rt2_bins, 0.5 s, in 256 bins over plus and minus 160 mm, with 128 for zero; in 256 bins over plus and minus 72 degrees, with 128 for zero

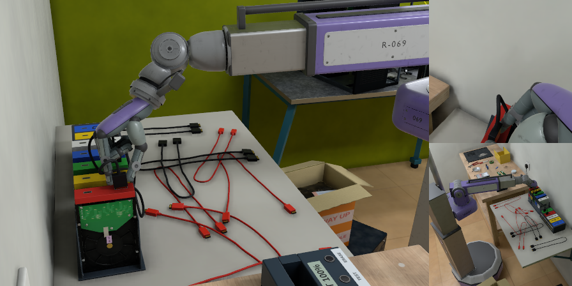R 708 -220 185, 10 37 -93, 97 -26 0, 0, tips 20 38 120, 15 69 123, 7 32 70, -8 29 63, -17 31 56. Base. Camera 1006 476 604, -52 -74 -43, -82 57 2

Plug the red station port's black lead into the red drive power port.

0 130 128 126 128 128 128 255 128 128 128 128 127 127 128 128 128 128 128 128 128 128 128 128 128 128
